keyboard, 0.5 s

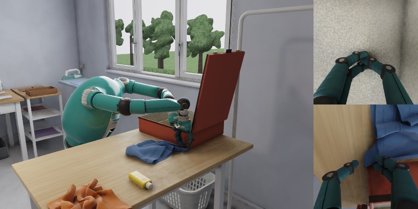R 149 571 1349, 6 99 9, -67 -3 74, 35, tips 0 -25 145, 12 26 146, -12 26 146. L 134 606 1567, 26 93 -27, -72 0 -70, 0, tips 0 -5 139, 12 -2 145, -12 10 137. Base. Camera 624, 0 25 97, 100 1 0

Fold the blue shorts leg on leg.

R> d2 f24 w2 e1 z5 index 0 1 1
